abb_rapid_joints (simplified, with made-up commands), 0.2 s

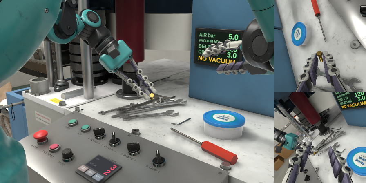R joints 24 39 139 73 93 138, 612 -171 223, 33 90 -28, 54 -43 -73, 44. L joints 0 31 147 39 70 57, 582 26 110, 34 -58 -74, -79 24 -56, 13. Torso joints 185. Camera -18 -488 354, 70 65 -29, 68 -74 -1
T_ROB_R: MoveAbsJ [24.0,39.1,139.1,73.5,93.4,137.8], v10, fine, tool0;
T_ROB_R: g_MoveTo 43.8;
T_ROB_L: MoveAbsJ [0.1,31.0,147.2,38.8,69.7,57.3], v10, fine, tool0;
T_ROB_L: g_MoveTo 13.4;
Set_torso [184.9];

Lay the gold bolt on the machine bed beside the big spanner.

T_ROB_R: MoveAbsJ [24.0,39.1,139.2,73.5,93.4,137.8], v10, fine, tool0;
T_ROB_L: MoveAbsJ [-5.4,30.5,143.9,24.5,69.0,64.3], v300, fine, tool0;
T_ROB_L: g_MoveTo 8.7;
